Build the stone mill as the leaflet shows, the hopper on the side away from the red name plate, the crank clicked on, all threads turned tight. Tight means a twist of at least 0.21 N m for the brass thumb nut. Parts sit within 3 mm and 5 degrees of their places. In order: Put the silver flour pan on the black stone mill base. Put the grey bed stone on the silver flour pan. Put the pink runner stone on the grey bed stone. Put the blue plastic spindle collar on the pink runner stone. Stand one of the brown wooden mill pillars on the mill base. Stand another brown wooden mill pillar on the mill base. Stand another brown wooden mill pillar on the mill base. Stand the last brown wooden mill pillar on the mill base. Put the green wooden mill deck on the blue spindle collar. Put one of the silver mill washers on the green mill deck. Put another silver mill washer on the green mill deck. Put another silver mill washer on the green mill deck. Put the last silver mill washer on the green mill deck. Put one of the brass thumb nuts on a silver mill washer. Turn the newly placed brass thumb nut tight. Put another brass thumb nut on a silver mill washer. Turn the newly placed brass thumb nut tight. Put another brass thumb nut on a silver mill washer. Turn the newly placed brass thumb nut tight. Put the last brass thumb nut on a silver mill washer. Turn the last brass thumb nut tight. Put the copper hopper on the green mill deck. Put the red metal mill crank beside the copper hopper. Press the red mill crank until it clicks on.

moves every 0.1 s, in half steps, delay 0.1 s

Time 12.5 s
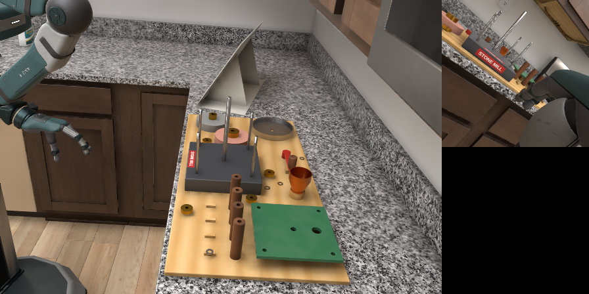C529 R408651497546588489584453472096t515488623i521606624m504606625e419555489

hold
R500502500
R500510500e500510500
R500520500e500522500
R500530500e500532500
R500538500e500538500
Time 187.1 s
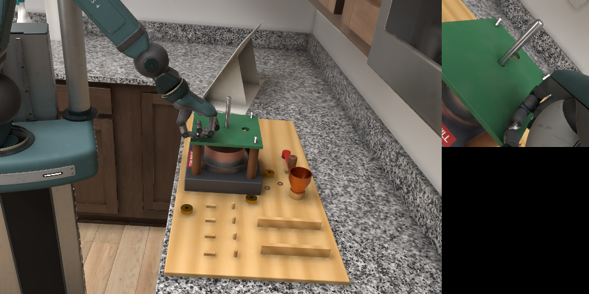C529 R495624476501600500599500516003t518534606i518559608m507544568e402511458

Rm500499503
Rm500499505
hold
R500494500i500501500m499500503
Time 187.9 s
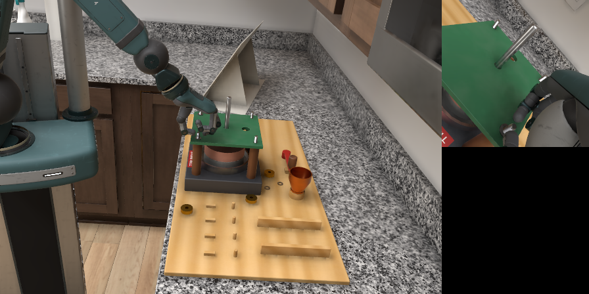C529 R495621476501600500599499516006t518532606i518563608m506543573e400511458

R500494500
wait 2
Rt502501502i501498501m499500498
Ri501497498
Rt502501502i501497498
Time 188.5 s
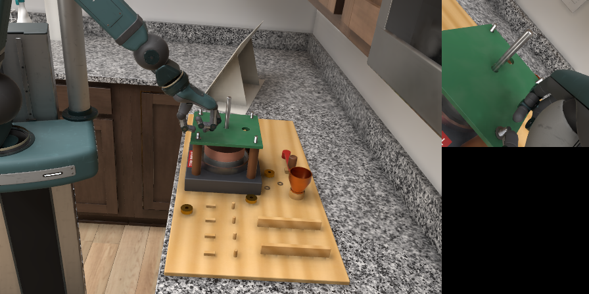C529 R495619476501600500599499516006t518532607i518563608m506543574e399511458

Rt501499502i501497498m500500498
Rt501498502i501497498m500500498
Rt501498502m500500498
Rt501498502i500497498m500500498
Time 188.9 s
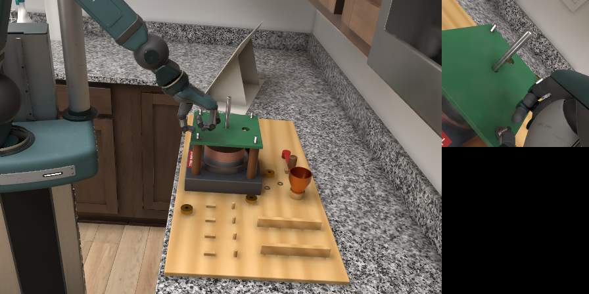C529 R495619476501600500599500516004t520532609i520559606m505543571e399511458

Rt502499502i501497498m500500498
Rm500500498
Rt501499502i500497498m500499498
Rt501498502i500497498
Rt501498502
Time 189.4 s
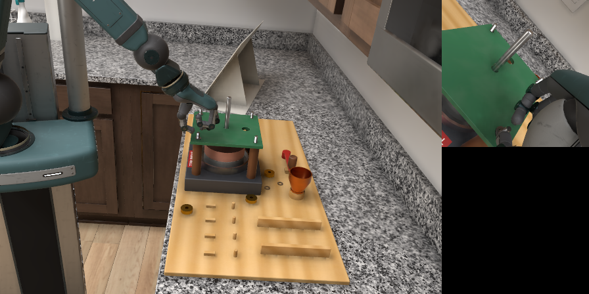C529 R495619476501600500599500516004t522530612i521555603m505543568e399511458

R500496500t501498502i501497498m500499499
R502484500t500498502m500499499
R508470501t500498502i500498498m500499499
R533458505499500504500t500497502i500498498m500499498
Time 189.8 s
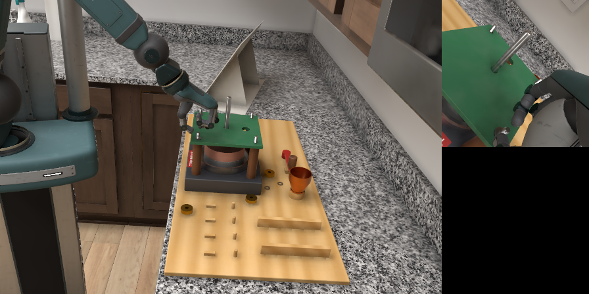C529 R495618476500600500599500516005t523527615i521551601m505542567e398511457

R560454511497498507500t500497502i500498498
R588474517497498509500t500497502i500498498
R604498518498498510500t500497502i500498498m500499499
R610512518496496511500t500496502i500498498
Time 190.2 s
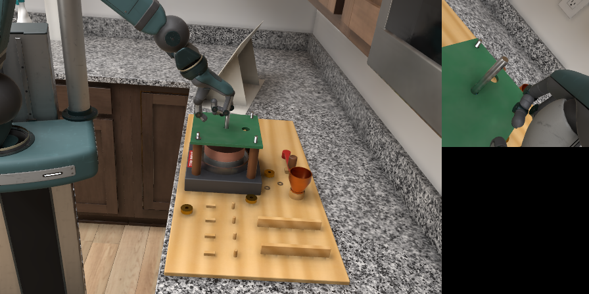C529 R506610478496600499599504517006t523523617i521549598m505541565e405512459

R610518518496496511500t500496502i500498498
R608520520497496509500t500496502i500498498
R606520520497498509500t499496502i500498498
R604518518497496509500i500498498
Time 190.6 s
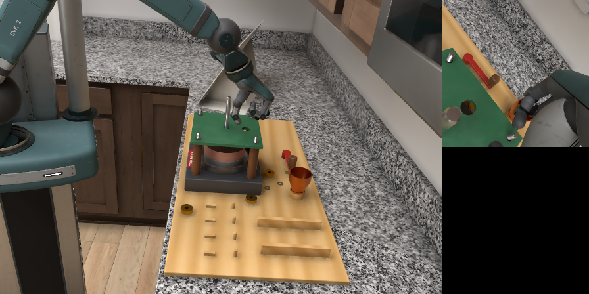C529 R529613482487599496597513519009t523519620i521547596m505540564e428522462

R599520515497496509500t499498501i500498498
R591528514497496507500t500498501i500498498
R583540514497496507500i500498498
R571562513499496504500i500498498
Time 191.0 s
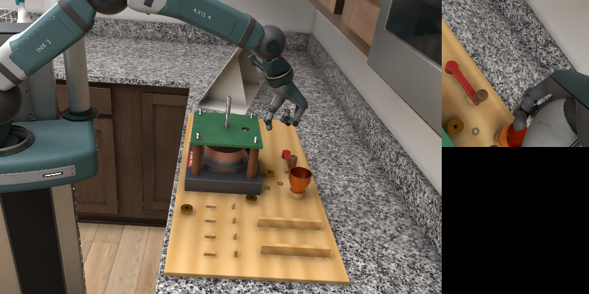C529 R549618485480598493595521521012t522516621i521544594m505540564e448539466

R556584510498498502500i500498498
R533596505t500499500i500498497
R514596502
R502584500500500498500i500498497
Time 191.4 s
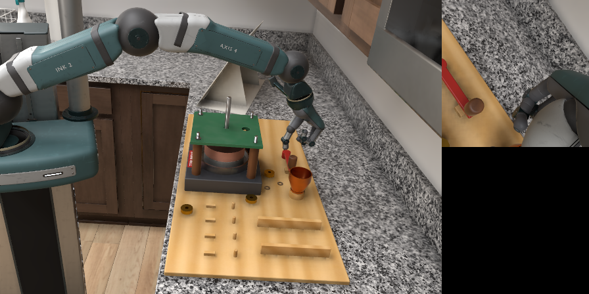C529 R561635488477597491594525522011t522514622i521542591m505540564e461559468

R500568500
R500546500i500498498
R500528500i500499497
R500510500i500499497
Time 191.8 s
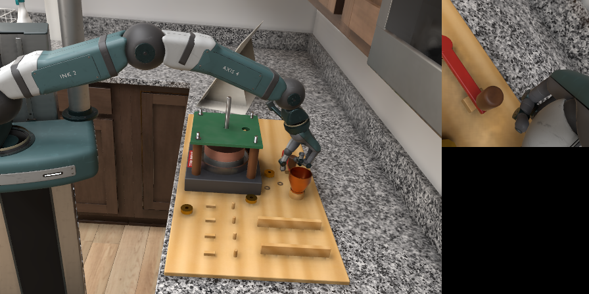C529 R561650488477597491594525523011t522514622i521540588m505540564e464565468

Ri500499497
R498500500i500499497
hold
Ri500499497
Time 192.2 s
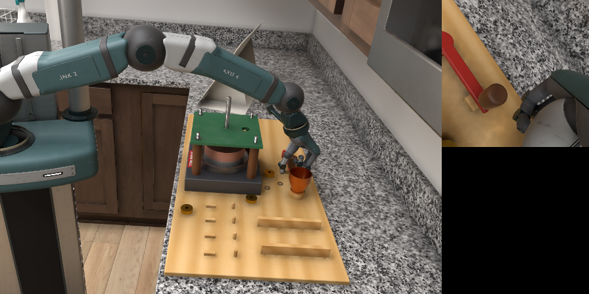C529 R562651488477597491594524523011t522514622i521539585m505540564e464566468

R500500500
R499506496i500499497
R499510494
R499514492i500499497
R497514492500502500500i499499497
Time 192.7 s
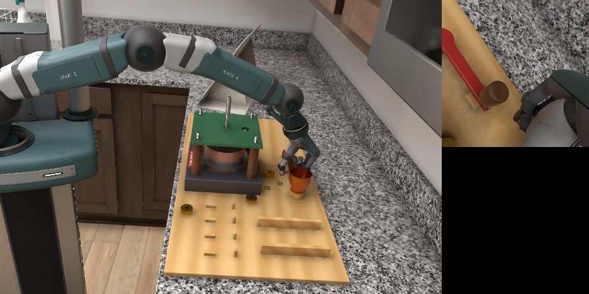C529 R561652487477597491594524522010t522514622i521537580m505540564e464566468

R497514492
R499510494i499499497
R499508496
Ri499499498
